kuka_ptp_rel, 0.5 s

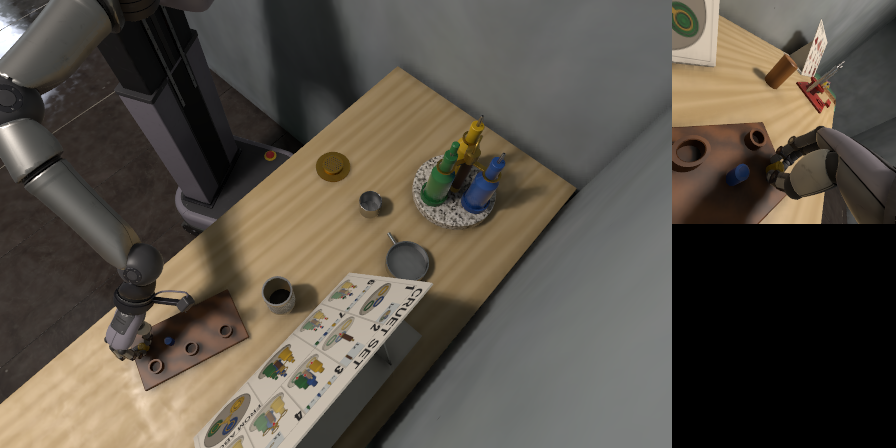R joints 79 101 59 81 46 54 -63, 228 -670 27, 3 -9 -100, -26 -96 8, 6, tips 13 30 104, 20 48 105, 5 49 105, -8 34 49. Torso joints 836. Base. Camera 614 -680 873, -13 40 -91, 95 32 0

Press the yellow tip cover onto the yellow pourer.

PTP_REL {A1 1.98, A2 9.83, A3 11.16, A4 18.11, A5 -4.63, A6 9.73, A7 -9.64}
GRIP(0.0)
SET_middle({middle_x 0.1, middle_y -1.3, middle_z 0.3})
SET_ring({ring_x 0.0, ring_y 2.0, ring_z -2.4})
